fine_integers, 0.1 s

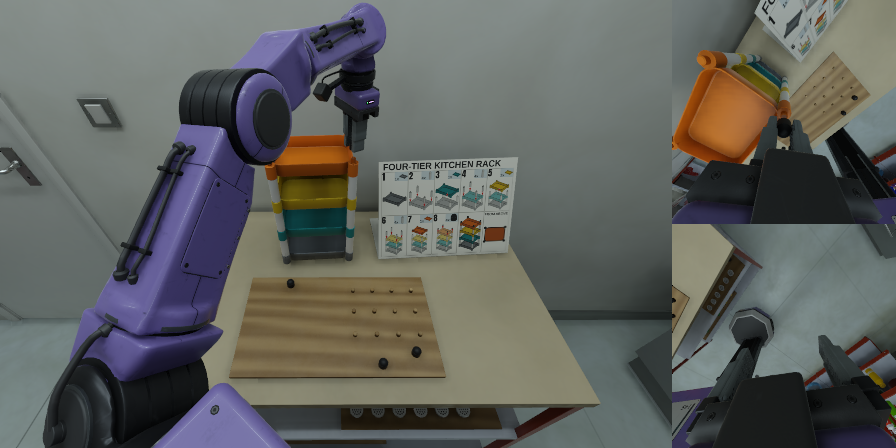R 372 -454 475, 0 0 -100, 0 -100 0, 94. L 623 391 404, 0 0 -100, -37 -93 0, 21. Base. Head 38 44. Camera 115 50 734, 57 44 -69, 61 -79 0
37190,-45387,47467,-31413,-8,-8,9400,62337,39050,40435,-30825,5970,-14,2077,0,0,0,6564,7612

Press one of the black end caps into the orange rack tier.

37253,-45360,47453,-31411,-10,2,9400,62405,39055,40398,-30826,5972,-7,13,-11,-10,-1,6536,7611
